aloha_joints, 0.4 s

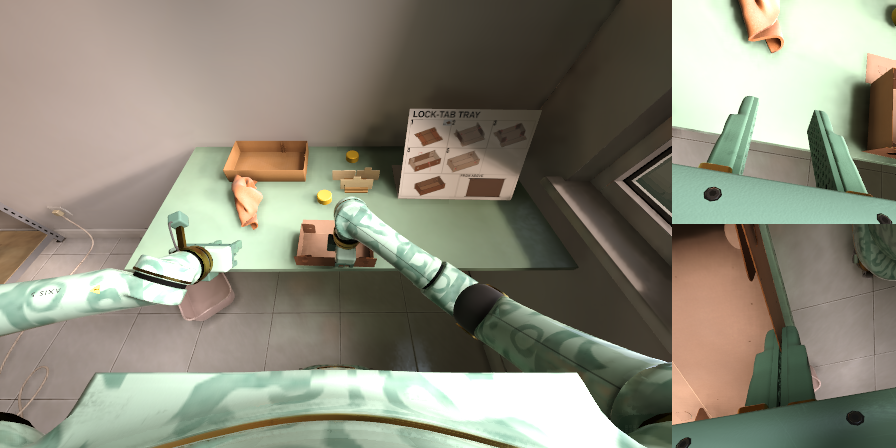R joints 37 6 -53 85 70 -116 3, 422 -13 804, 1 10 -99, -100 2 -1, 0. L joints 45 69 -81 137 26 -80 -72, 406 265 918, 71 -1 -71, -1 -100 1, 39. Torso joints 367. Base. Head 0 54. Camera 129 0 1394, 58 0 -81, 0 -100 0
[0.789, 1.206, -1.406, 2.395, 0.459, -1.391, -1.258, 0.35, 0.641, 0.112, -0.919, 1.488, 1.227, -2.025, 0.045, 0.00, 0.367, 0.000, 0.000, 0.000, 0.001, 0.948]

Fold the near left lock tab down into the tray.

[0.789, 1.206, -1.406, 2.395, 0.459, -1.391, -1.258, 0.35, 0.614, 0.056, -0.901, 1.487, 1.156, -2.050, 0.352, 0.00, 0.367, 0.000, 0.000, 0.000, 0.000, 0.948]
